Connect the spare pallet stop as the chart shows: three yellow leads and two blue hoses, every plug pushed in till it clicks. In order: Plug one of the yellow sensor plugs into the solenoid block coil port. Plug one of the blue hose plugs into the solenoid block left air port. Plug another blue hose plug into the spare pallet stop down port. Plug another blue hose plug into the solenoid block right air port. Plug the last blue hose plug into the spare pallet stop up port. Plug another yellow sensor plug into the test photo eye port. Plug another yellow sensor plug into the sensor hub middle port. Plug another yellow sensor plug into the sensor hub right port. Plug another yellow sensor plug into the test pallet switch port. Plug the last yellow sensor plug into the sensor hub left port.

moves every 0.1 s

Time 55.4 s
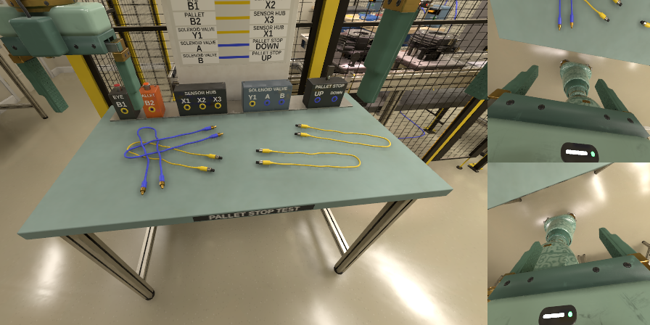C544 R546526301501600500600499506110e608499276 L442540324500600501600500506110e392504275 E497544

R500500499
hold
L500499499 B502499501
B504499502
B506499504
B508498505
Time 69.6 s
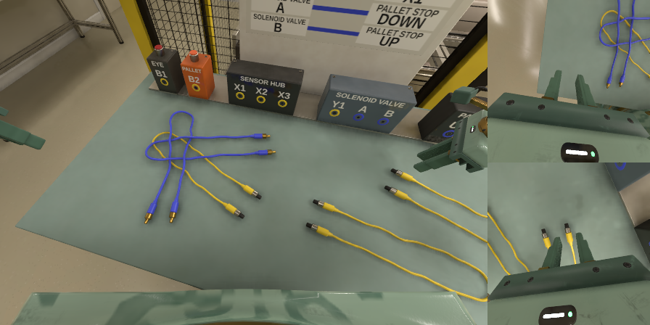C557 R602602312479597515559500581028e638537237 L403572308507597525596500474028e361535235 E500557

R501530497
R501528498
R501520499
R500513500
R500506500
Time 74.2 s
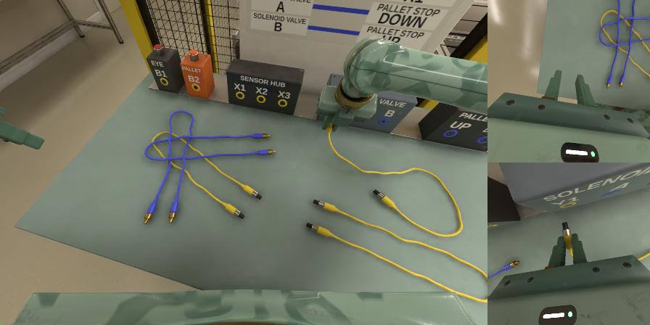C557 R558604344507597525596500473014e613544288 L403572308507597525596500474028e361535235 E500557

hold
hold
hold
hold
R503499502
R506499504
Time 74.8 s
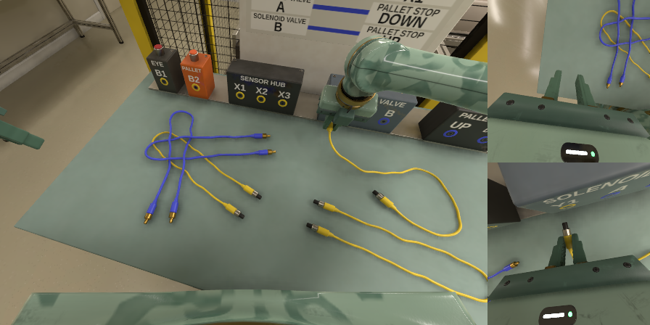C557 R559604345507597525596500473014e613544288 L403572308507597525596500474028e361535235 E500557

R507499504
R507498505
R507498506
R505499506
R503500505
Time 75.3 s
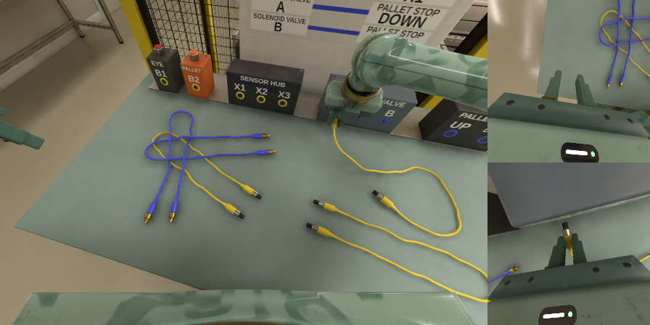C557 R562604348507597525596500473014e614544287 L403572308507597525596500474028e361535235 E500557

R502499506
R502499506
R502499507
R502499507
R502499508
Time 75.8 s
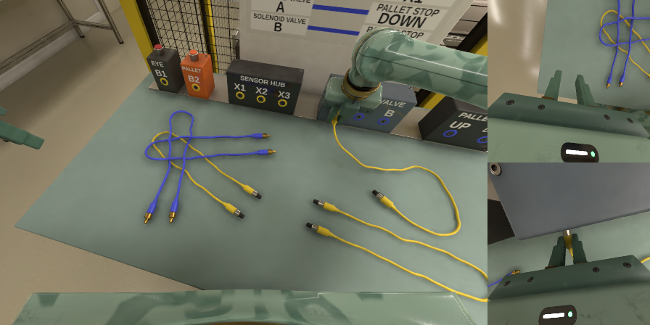C557 R563604351507597524596500473014e612544289 L403572308507597525596500474028e361535235 E500557

R502499509
R503499509
hold
hold
hold
R501499502
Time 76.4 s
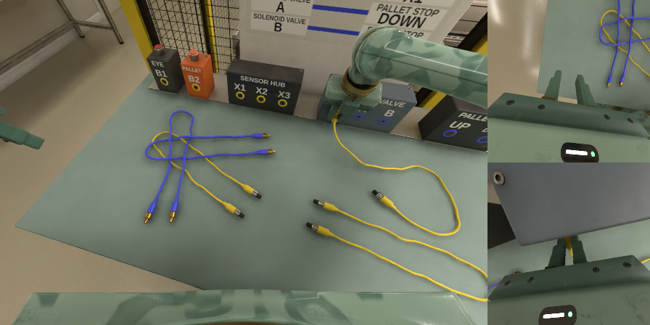C557 R564604352507597524596500473014e612544289 L403572308507597525596500474028e361535235 E500557

R500499500501500500514
R500499500501500500500
hold
R500500499
R500499499
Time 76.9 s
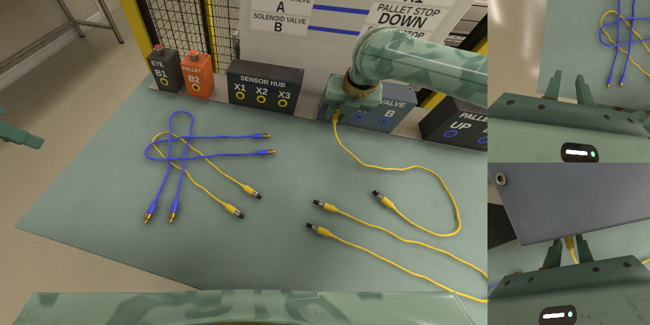C557 R564604352507597525596500473028e612544288 L403572308507597525596500474028e361535235 E500557

R500494498
R498487496500500500509
R491479494500504500500
R481474493500509500500
R464479493500518500500
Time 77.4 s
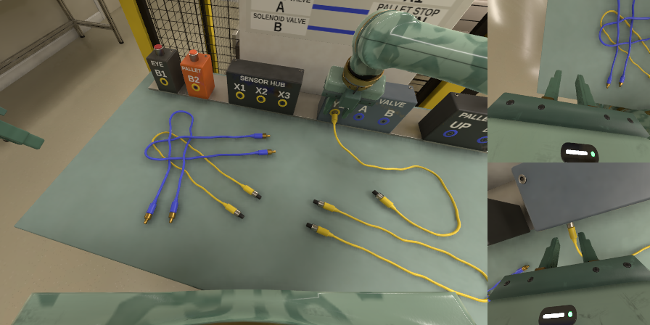C557 R559596350508597525594500467037e611539290 L403572308507597525596500474028e361535235 E500557

R451488494499526500500
R445495495499529499500
R444499495499529499500
R445503494500530500500
R446506494500529501500
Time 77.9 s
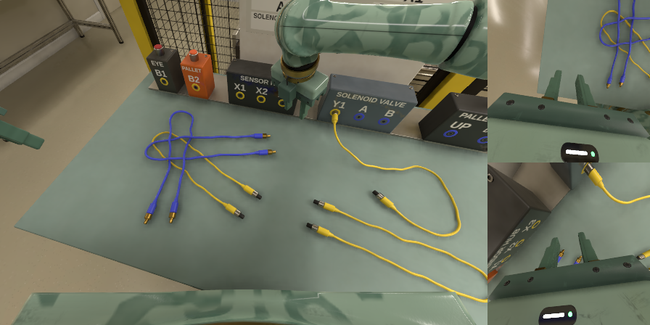C557 R531593347520597516565499424037e583530305 L403572308507597525596500474028e361535235 E500557

R452508494500525501500
R459509495500521500500
R470507496500515500500e463492502
R483504498501509501500e477485499
R493501499501505501500e488489499
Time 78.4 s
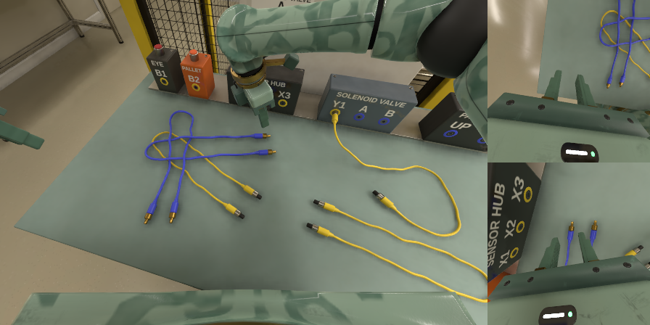C557 R512597345525596509535499406037e561526308 L403572308507597525596500474028e361535235 E500557

hold
hold
R500499500
hold
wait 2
R501499499
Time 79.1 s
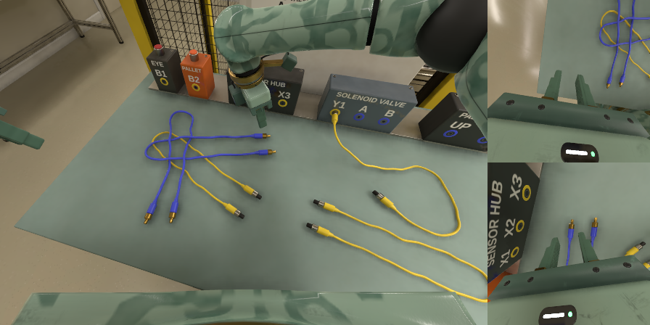C557 R511597345524597508533500406037e559525308 L403572308507597525596500474028e361535235 E500557

hold
hold
hold
R500504500
R501511500500499500500
R501520499
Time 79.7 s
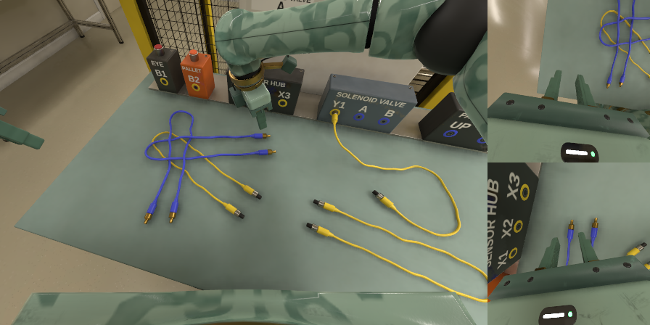C557 R511599345524597508534500406037e560526308 L403572308507597525596500474028e361535235 E500557

R502527499
R501528499
R500525500
R500518500
R500512499
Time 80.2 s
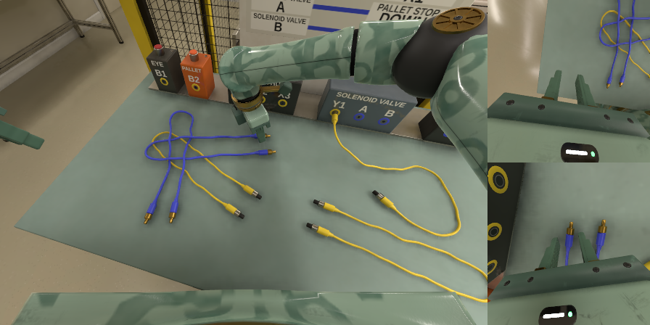C557 R512613345525597508534499406037e559534309 L403572308507597525596500474028e361535235 E500557

R500505499
R500501499500499500463
hold
hold
hold
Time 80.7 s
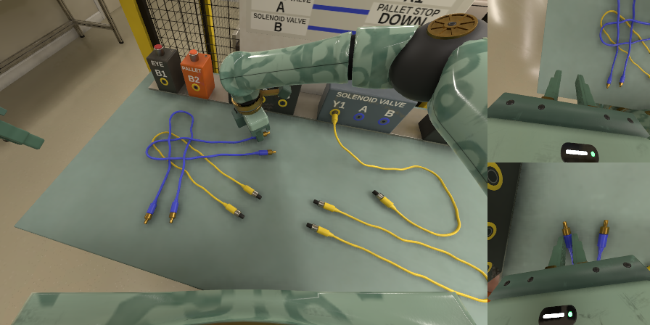C557 R511614345524597509535499406014e559535309 L403572308507597525596500474028e361535235 E500557

R500498500
R500493500
R501485500
R502471499
R505460498500498500500
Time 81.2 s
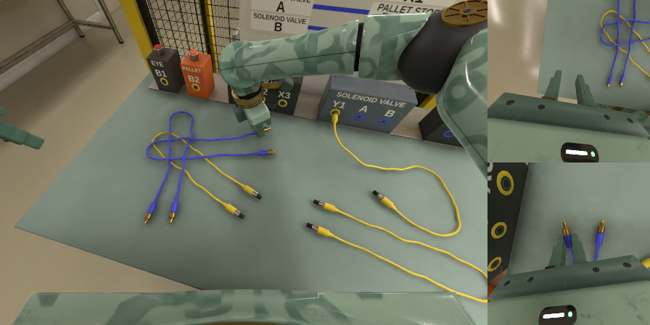C557 R512607345524597509535500406014e560531308 L403572308507597525596500474028e361535235 E500557

R521461495500491500500
R539468491500483500500
R552482489500478500500
R558494488500475499500
R560500487499474499500
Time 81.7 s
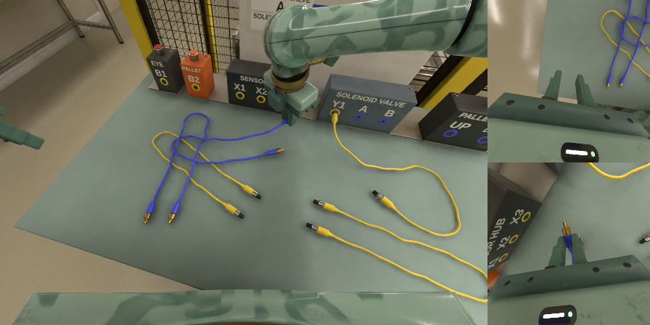C557 R532594340520597517563501422014e586522303 L403572308507597525596500474028e361535235 E500557

R560501487499473499500
R559501487500473499500
R559501487500474500500
R554503490500477500500
R547507496500480499500
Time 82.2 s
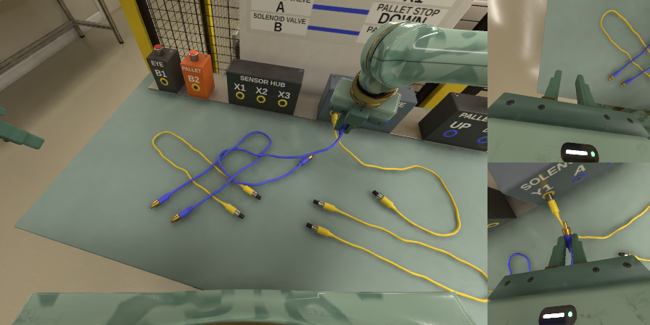C557 R563595334509597524592501460014e618530282 L403572308507597525596500474028e361535235 E500557

R534514506500486499500
R521520515500493499500
R510518516
R504512512
R502505505
